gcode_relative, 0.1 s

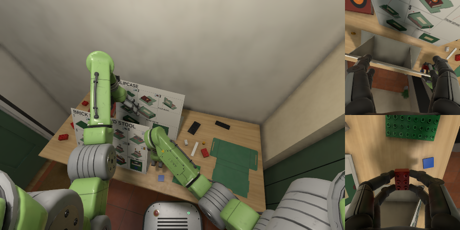R 369 67 72, 1 0 -100, -98 22 0, 25, tips 18 -21 146, 18 20 146, -18 20 146, -18 -21 146. L 518 235 302, 0 0 -100, -1 -100 0, 126, tips 18 74 147, 18 -74 147, -18 -74 147, -18 74 147. Base. Head 0 55. Camera 104 1 859, 57 0 -82, 0 -100 0

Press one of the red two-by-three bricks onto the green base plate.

T1 G91 G1 X-1.7 Y-4.7 Z1.4 A-0.4 B-0.3 C-3.8 S10.1
